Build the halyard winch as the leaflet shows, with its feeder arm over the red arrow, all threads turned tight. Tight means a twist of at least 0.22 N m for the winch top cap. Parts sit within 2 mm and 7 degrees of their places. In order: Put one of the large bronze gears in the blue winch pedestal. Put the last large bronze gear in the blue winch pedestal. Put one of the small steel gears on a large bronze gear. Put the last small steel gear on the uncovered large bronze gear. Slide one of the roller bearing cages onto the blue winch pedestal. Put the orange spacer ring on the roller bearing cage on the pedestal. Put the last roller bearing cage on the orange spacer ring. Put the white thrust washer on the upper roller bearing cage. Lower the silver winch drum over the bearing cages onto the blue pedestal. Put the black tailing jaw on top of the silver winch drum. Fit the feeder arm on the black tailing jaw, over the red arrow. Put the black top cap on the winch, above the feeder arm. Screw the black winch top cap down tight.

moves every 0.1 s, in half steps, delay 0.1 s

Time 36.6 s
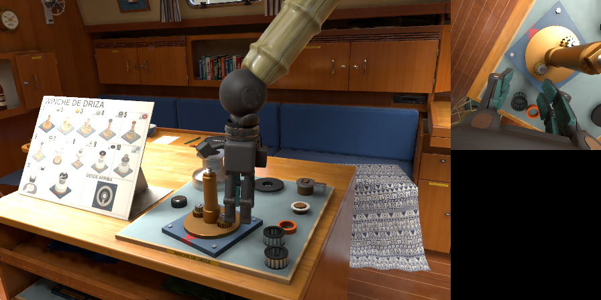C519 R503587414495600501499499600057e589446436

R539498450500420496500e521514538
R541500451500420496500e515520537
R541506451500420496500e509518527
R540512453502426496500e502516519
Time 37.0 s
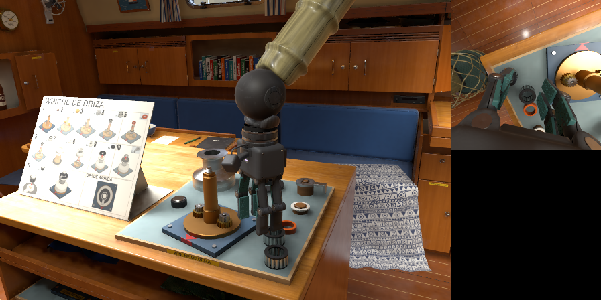C519 R512587403498600499442500581057e593448442

R531522462502444496500
R519526476501462498500
R508524488501478498500
R504516497500488500500
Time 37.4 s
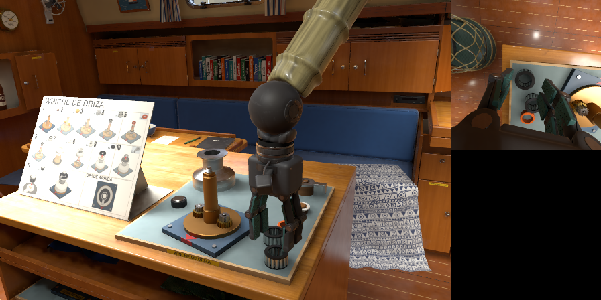C519 R517592397500600500419500558057e591452443

hold
hold
hold
hold
hold
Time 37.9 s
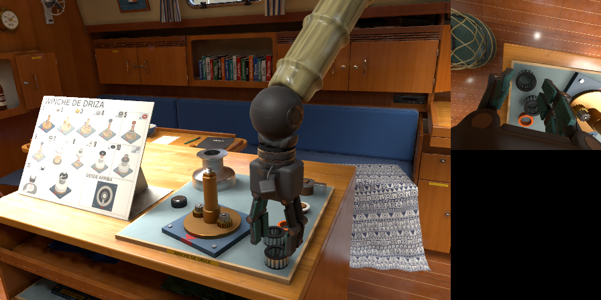C519 R517593397500600500417500556057e591452444

R500518500
R500536500
R498538499
R499524497
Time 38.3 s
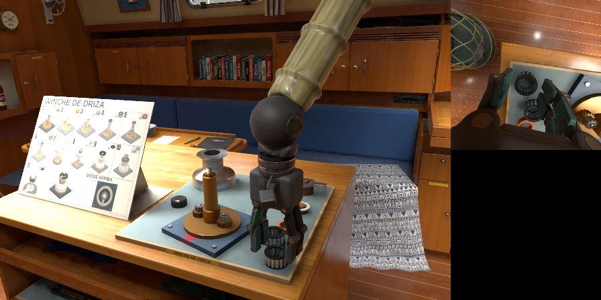C519 R517599397500600500417500556057e587455443

R501510498
hold
hold
R500500500500500500481
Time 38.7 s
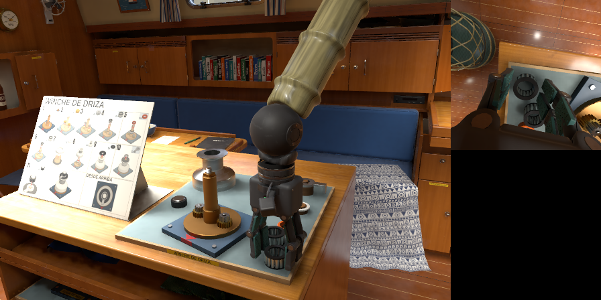C519 R517600397500600500417500556057e587456442

hold
hold
hold
hold
R500500500500500500494
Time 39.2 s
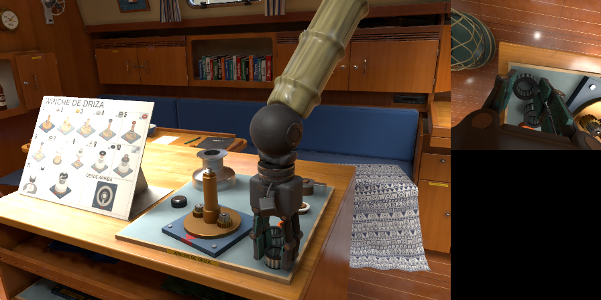C519 R517600397500600500417500556043e587456442

hold
hold
R500484500e510498507
R500464500
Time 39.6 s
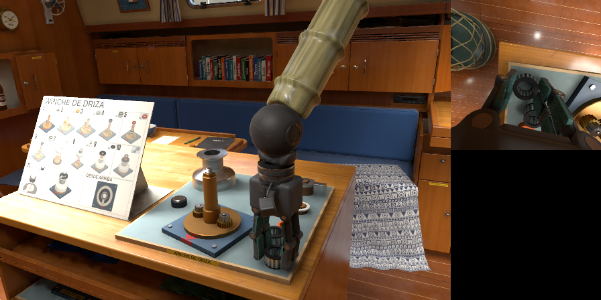C519 R517600397500600500417500556043e587456443

R496440503
R491424509
R479416519e538476517
R468414531e536484523
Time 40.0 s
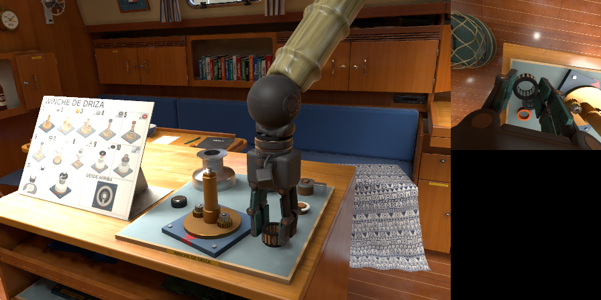C519 R515586399500600500417500556043e593451444

R457422545e528492521
R448432552e519500516
R441444558e506510514
R438452565e498516513
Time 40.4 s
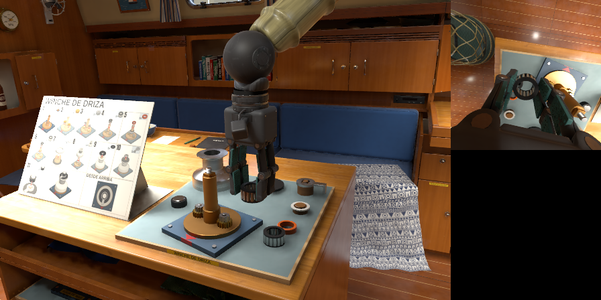C519 R504568411500600500417500556043e600449450

R437460566e491520509
R439466563e487520504
R445472555e484518501
R455478544502500501500e482518500
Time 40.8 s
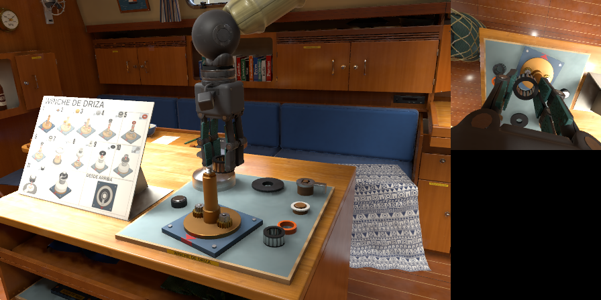C519 R492561423500600499417501556043e598453451

R468492531
R479502519
R489508508
R495508504
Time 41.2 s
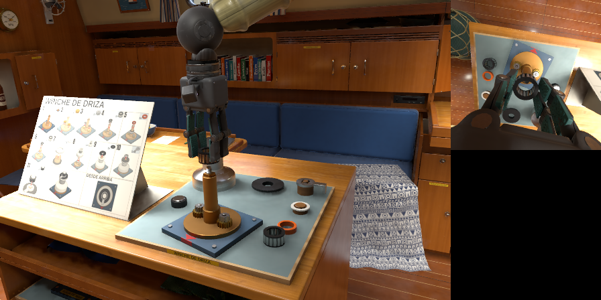C519 R486560430500600500417500556043e595457451

R499506502
hold
hold
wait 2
R502512496
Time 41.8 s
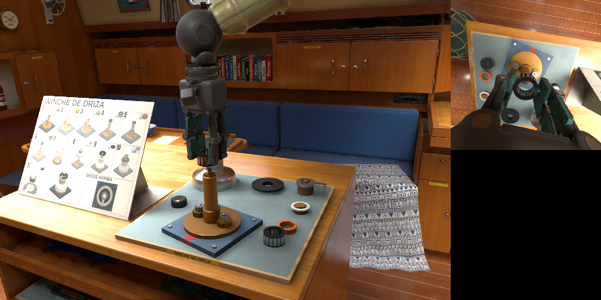C519 R485561430500600500417500556043e594457452

R503526495
R502530496
R500524500
R500518500
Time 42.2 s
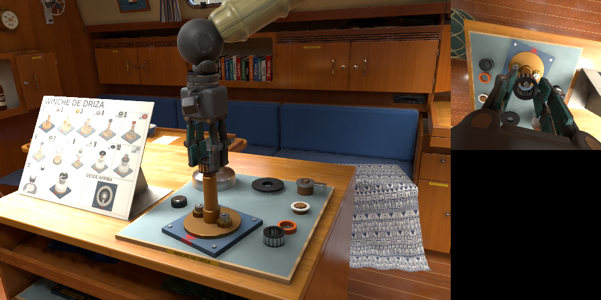C519 R486565429500600500417500556043e593459452

R500514500
R500514500
R501520498
R501530498e493518505
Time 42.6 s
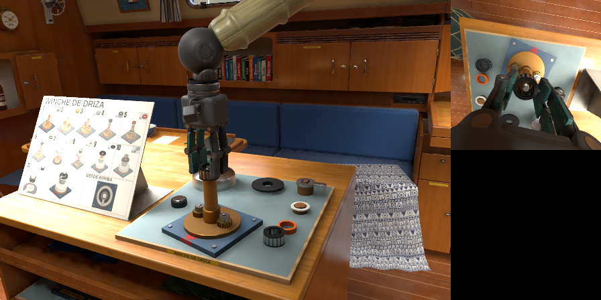C519 R486570430500600500417500556043e592461452

R501536498e490522506
R501542498e487522504
R501546498e486522502
R501546498e486522502
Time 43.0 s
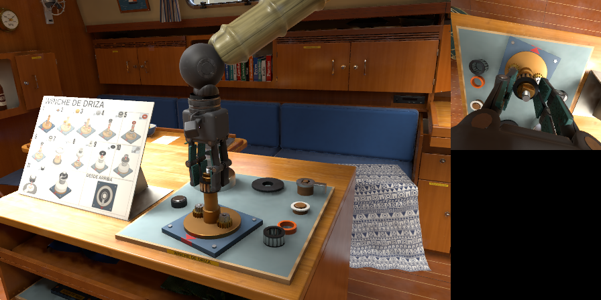C519 R486577430500600500418500557043e590464452

R501540498e488520501
R501528498e491514500
R501518498e495510502
R501506498
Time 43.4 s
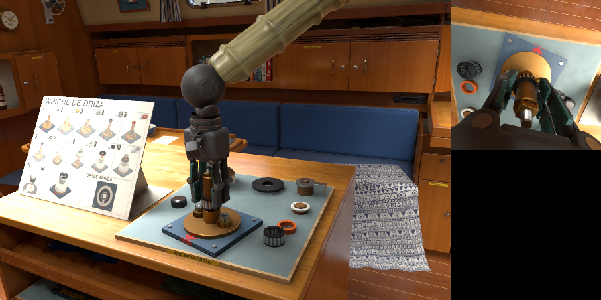C519 R486586430500600500417500556043e587469453

hold
hold
R501502498500500500510
R501502498500500500508
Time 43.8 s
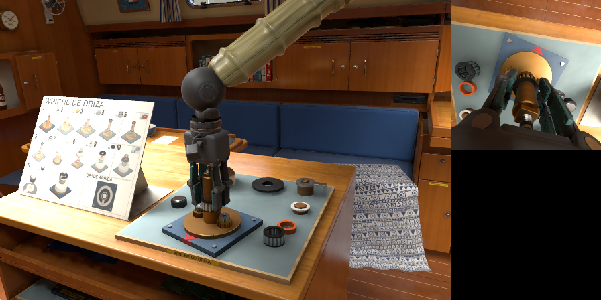C519 R486587430500600500417500556043e587469453

hold
R500498500
hold
hold
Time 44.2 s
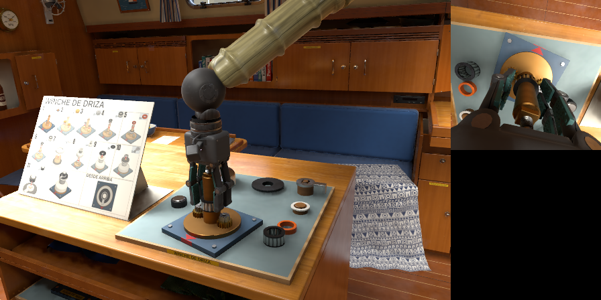C519 R486587429500600500417500556051e587469453

hold
R500480500
R500460500
R503434499
R508418497500500500503e529462501
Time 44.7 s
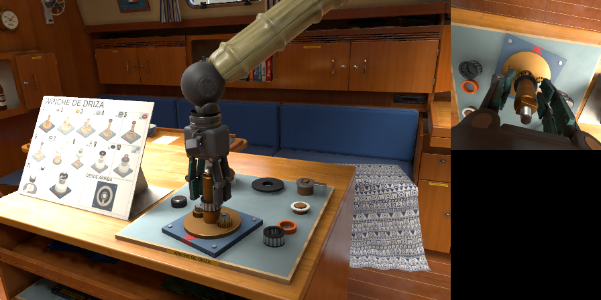C519 R486583430500600500417500556051e588467453

R517404497e539452502
R530404498e547448504
R552428495e557450511
R574464491e560460519
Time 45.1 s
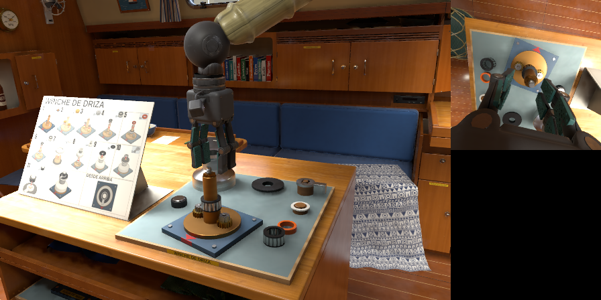C519 R490563429499600500417499556054e597456453

R585508492e557474525
R590544492e548488525
R586566490e536498523
R579574491e525506522
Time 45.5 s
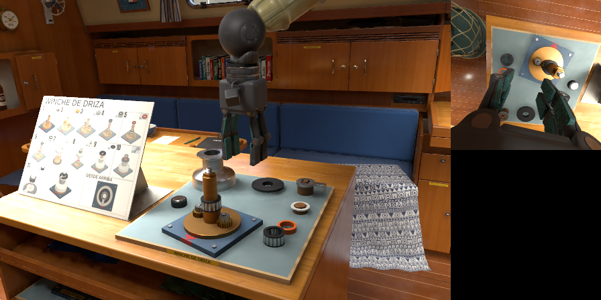C519 R507563427499600500417499556054e609450458

R569580493e511514519
R557586493
R540582496
R524572497
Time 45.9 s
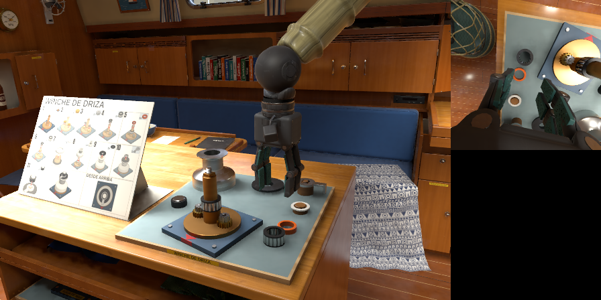C519 R524583426500600500417500557054e611453462

R512552499e482524504
R506536501
R503522499
R501514498
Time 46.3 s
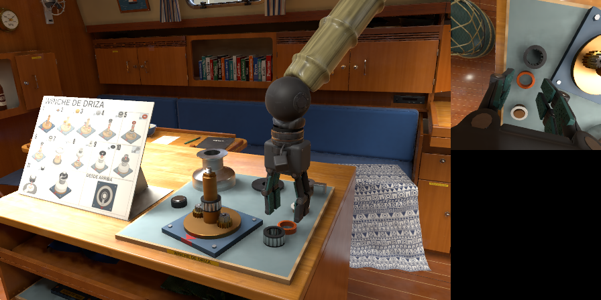C519 R526594426500600500417500557054e608457462

hold
R498502499
hold
hold
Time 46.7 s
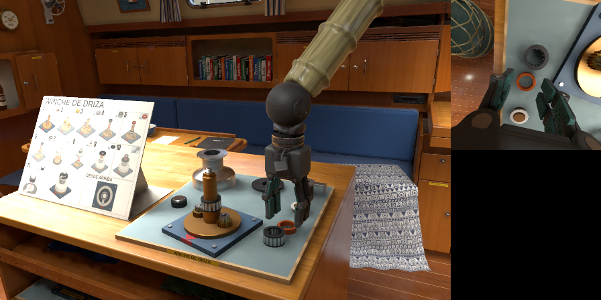C519 R526596426500600500417500556054e607457462

hold
R500514500
R500530500
R500532500
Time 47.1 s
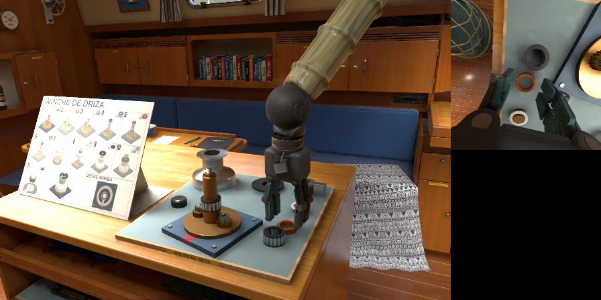C519 R526598426500600500417500556054e607458462

R500520500
R500508500500500500500
hold
hold
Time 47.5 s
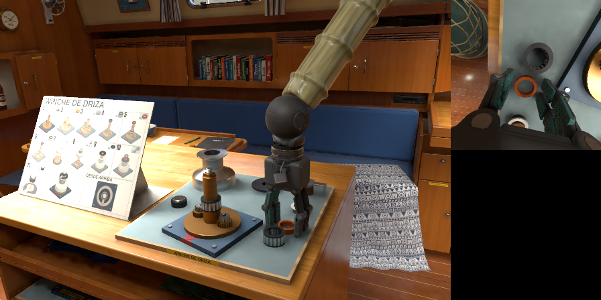C519 R526602426500600500418500557054e604460461

R500500500500500500482
hold
hold
hold
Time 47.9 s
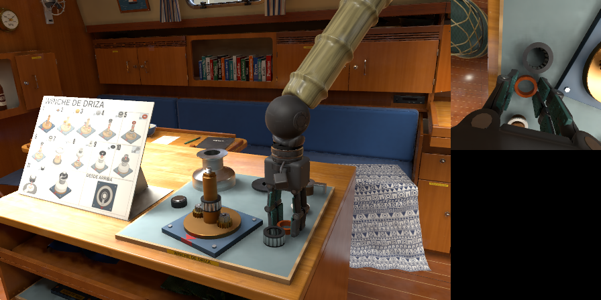C519 R526602426500600500418500557039e604460462

hold
R501500498500500500495
hold
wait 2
R498482499e511496505
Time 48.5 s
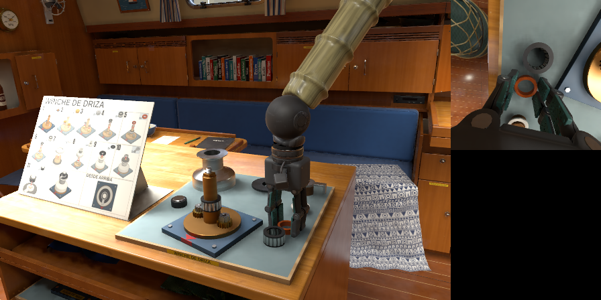C519 R526602426500600500418500557039e604460462

R498464499
R496442500
R488426501
R477416502e528472498
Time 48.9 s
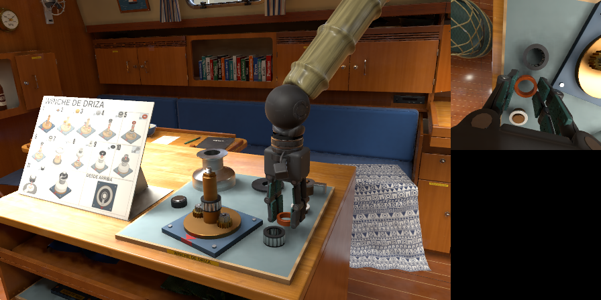C519 R526595426500600500418500557039e608457462

R462412503e520478497
R448418505e503484490
R434424506e488490485
R423436505e473500482
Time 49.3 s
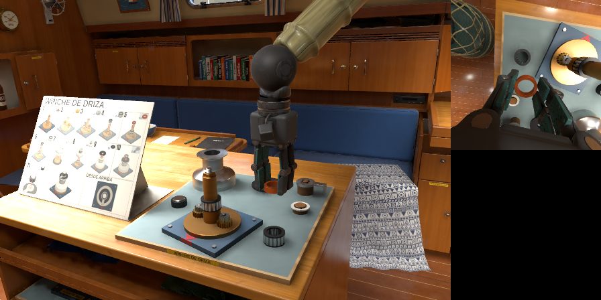C519 R518576427500600500417500557039e612451461

R418446507e464506479
R415454508e456510475
R418460507e455512474
R427474506e456516475
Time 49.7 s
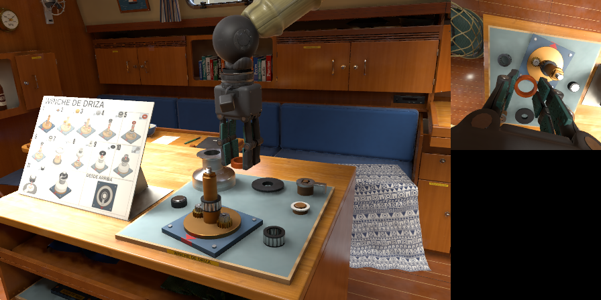C519 R498562429501600499418501557039e602453455

R437486504e461518480
R459504501e471518487
R479516501
R493518501
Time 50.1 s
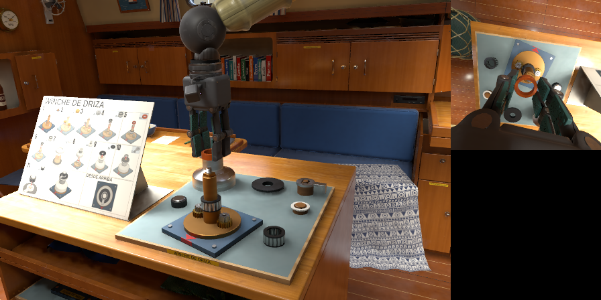C519 R486560430501600500417501556039e595457452

R498512499
hold
hold
hold
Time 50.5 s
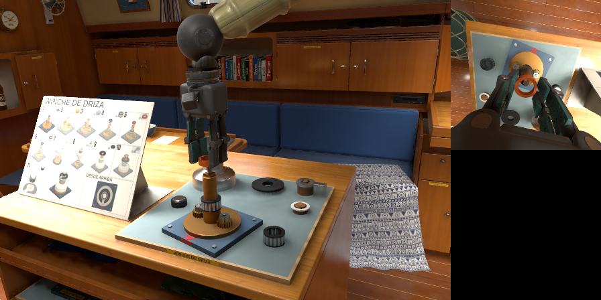C519 R486563430500600500417500556039e594458452

hold
R500500500
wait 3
R500512500
R500526500497500501500
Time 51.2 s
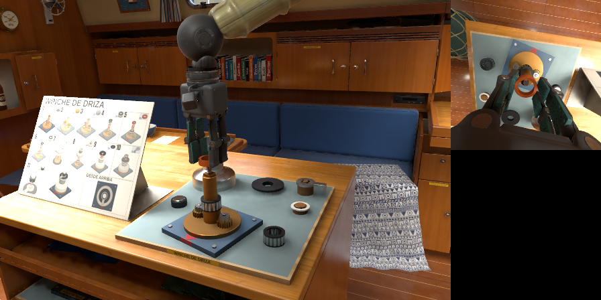C519 R486563430500600500417500556039e594458452

R498530499
R500524500
R500518500
R501514498
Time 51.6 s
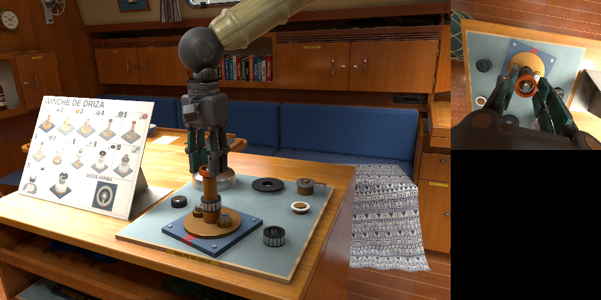C519 R486569430500600498417501556039e592461452

R500516500
R500520500
R500528500e493518505
R501534498e492520507
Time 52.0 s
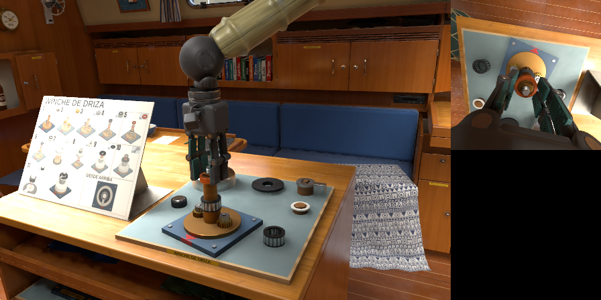C519 R486574430500600499417501556039e591463453

R501538498
R501538498
R499528497
R501518498
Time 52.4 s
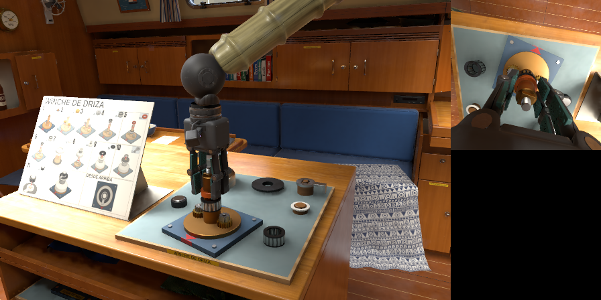C519 R486581430500600499418501557039e589466453

R501508498
hold
hold
R500502500500500500510
R500502500500500500509
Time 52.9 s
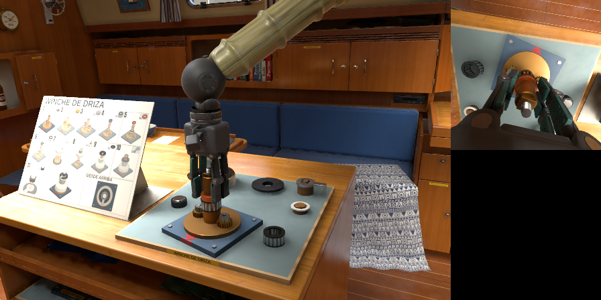C519 R486583430500600499418500557039e589467453

hold
hold
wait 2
R501482498
R501464498
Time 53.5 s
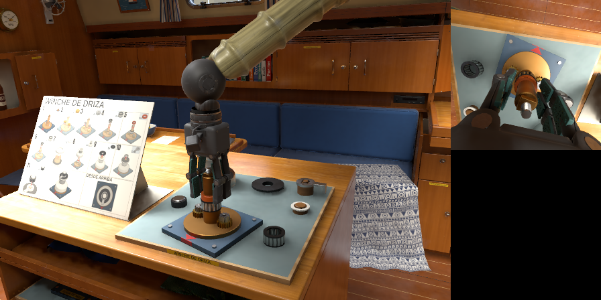C519 R486583430500600499418501557048e588467453

R500442500
R501428498e521472502
R507418495e529466501
R521422490e534458499
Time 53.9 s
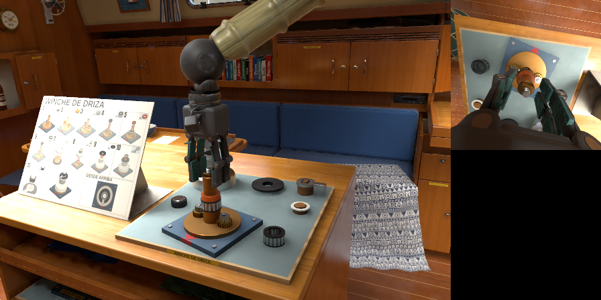C519 R486572430499600499417500556048e592462453

R544448480e541456503
R566482468e543462508
R575518464e537474510
R576540465501500498509e529482508
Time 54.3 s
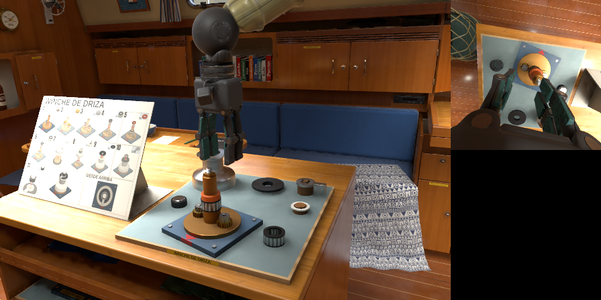C519 R495561425499600499418500557048e601453454

R574556466e519490507
R568564468e509498505
R557572473e496506503
R542576479e486516502
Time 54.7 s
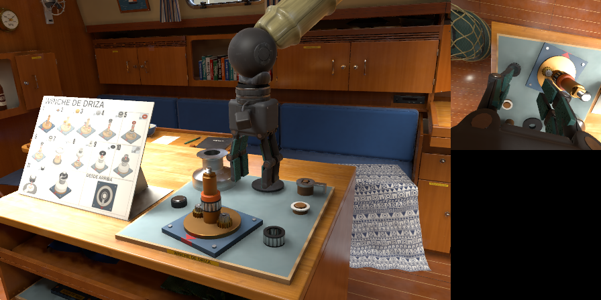C519 R511572418500600500418500557057e605450455

R526572489e478520500
R515562492e477522497
R509544496e479518496
R504528497e487514500
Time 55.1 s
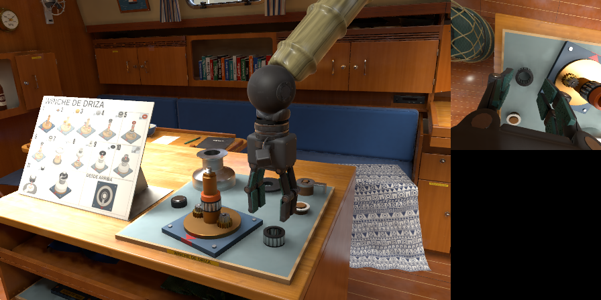C519 R518589415500600499418501557057e600455455

R500518500e491510500
R500514500e493508501
R500506500e497504501
hold
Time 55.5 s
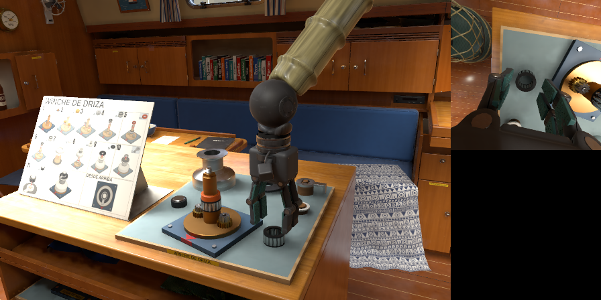C519 R518593415500600499418500557057e599456455

hold
hold
hold
R500518500
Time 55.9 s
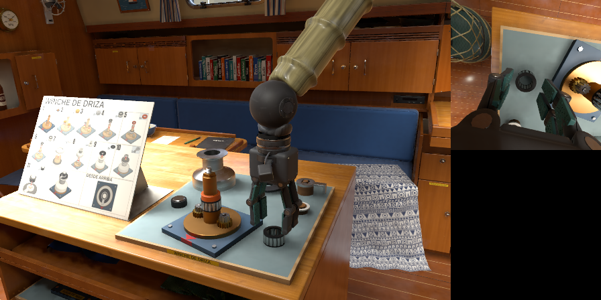C519 R518593415500600499418500557057e599456455

R501534498
R501534498
R498524499
R501512498
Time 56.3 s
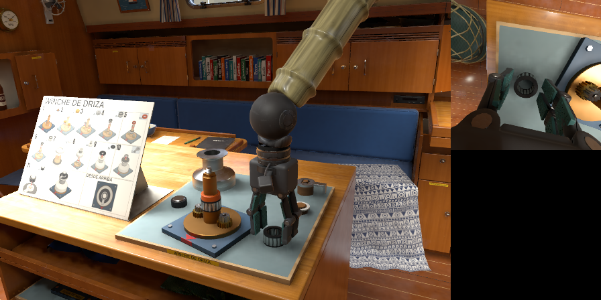C519 R518599415500600499418501557057e596458454

R501502498
hold
R500498500500500500481
hold
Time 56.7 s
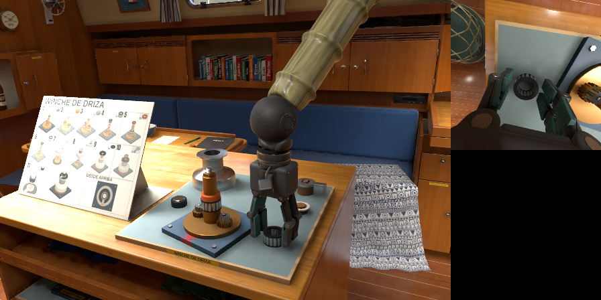C519 R518600415500600499418500557057e595459454

hold
hold
hold
R501500498500500500494
hold
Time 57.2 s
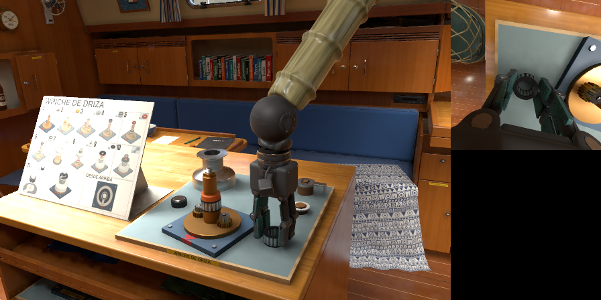C519 R518600415500600499418500557043e595459454

hold
R498482499e509494505
R498460499e520484506
R496434503e529472504
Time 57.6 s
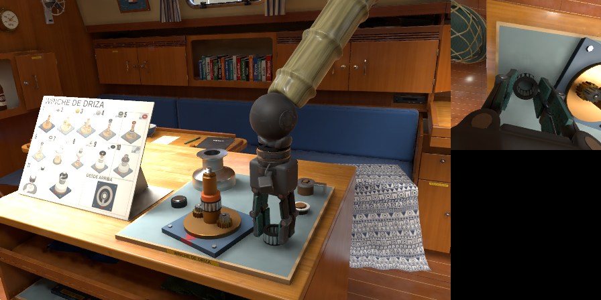C519 R518597415500600499418500557043e596459454

R494418504e535466502
R480404508e535466502
R468402515e529474501
R451410522e514484498
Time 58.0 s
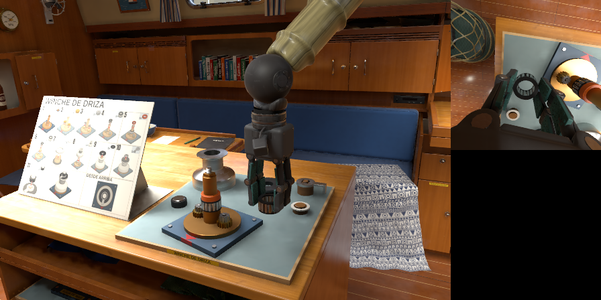C519 R515578416500600499417500557043e604452455

R436422528e498496495
R424440535e480510492
R416456538502500501500e467520490
R421470536e463522488
